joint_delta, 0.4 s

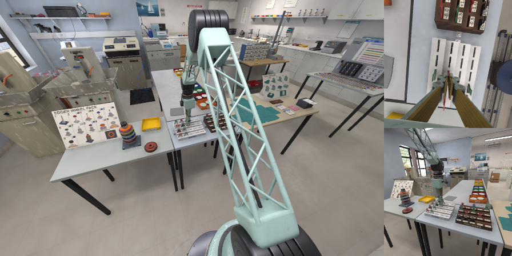R joints 5 51 86 0 43 85, 913 -82 95, 0 0 -100, -100 1 0, 2. Torso joints 148. Camera 60 182 786, 72 -25 -65, -33 -94 0

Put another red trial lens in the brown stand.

R500494499500507500498
